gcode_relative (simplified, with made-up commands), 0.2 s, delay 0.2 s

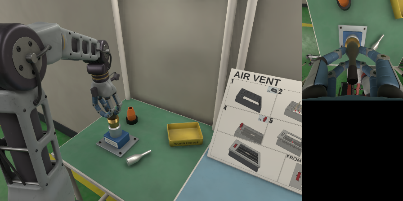R 691 180 180, 0 -1 -100, 7 -100 1, 26, tips 19 -21 146, 18 21 146, -18 5 141, -18 -6 141. Camera 241 -374 684, 66 50 -55, 57 -82 -6

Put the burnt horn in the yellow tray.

G91 G1 X5.4 Y-5.1 Z0.2 A0.0 B0.1 C26.1 S11.1
